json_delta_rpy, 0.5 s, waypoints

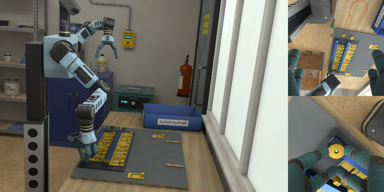R 245 -544 52, 6 6 -100, -53 85 2, 19, tips 18 -17 130, 19 18 131, -19 5 127, -19 -5 127. L 301 140 444, -1 -34 -94, 100 0 -1, 112, tips 19 66 131, 19 -66 131, -19 -66 131, -19 66 131. Base. Camera 330 -1801 652, 12 97 -23, 99 -10 7

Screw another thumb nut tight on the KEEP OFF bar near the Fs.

{"right": {"position": {"x": 0.2, "y": -0.4, "z": -0.4}, "rotation": {"roll": 0.0, "pitch": 0.1, "yaw": -1.3}, "grip": 0.03, "thumb": {"thumb_x": 1.2, "thumb_y": 22.3, "thumb_z": -10.0}, "index": {"index_x": -3.0, "index_y": -35.0, "index_z": -20.0}, "middle": {"middle_x": 0.0, "middle_y": -20.8, "middle_z": -13.0}, "ring": {"ring_x": 0.0, "ring_y": 20.9, "ring_z": -13.0}}, "left": {"position": {"x": 0.1, "y": -0.2, "z": 0.0}}, "base": {"forward": 0.0, "left": -0.1, "turn_left": 0.0}}
